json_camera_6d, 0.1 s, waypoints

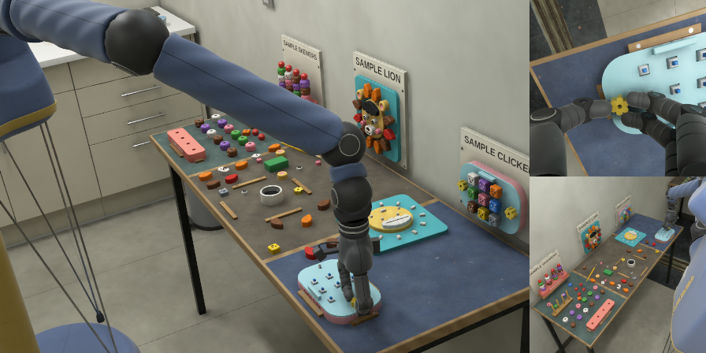R 195 265 1440, 11 89 45, -10 -44 89, 15, tips 0 -19 158, 15 20 160, -15 16 159. Base. Camera 1735, -11 -89 -45
{"arm": {"position": [0.195, 0.265, 1.440], "rotation": [-0.989, 0.141, -0.041, -0.100, -0.439, 0.893], "gripper": 0.015, "thumb": [0.000, -0.019, 0.158], "index": [0.015, 0.020, 0.160], "middle": [-0.015, 0.016, 0.159]}, "base": [0.000, 0.000, 0.000]}

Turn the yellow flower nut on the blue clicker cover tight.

{"arm": {"position": [0.195, 0.265, 1.440], "rotation": [-0.994, 0.085, 0.067, 0.021, -0.455, 0.890], "gripper": 0.000, "thumb": [0.000, -0.015, 0.156], "index": [0.015, 0.016, 0.158], "middle": [-0.015, 0.012, 0.157]}, "base": [0.000, 0.000, 0.000]}
